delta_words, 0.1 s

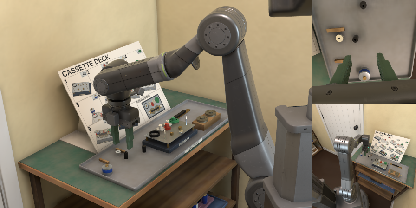R -128 651 1201, 1 100 0, 80 -1 -60, 45. Base. Camera 1531, -2 40 92, 100 4 0

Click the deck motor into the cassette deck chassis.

R left 28 down 9 near 35 tipaway 0 B500500500
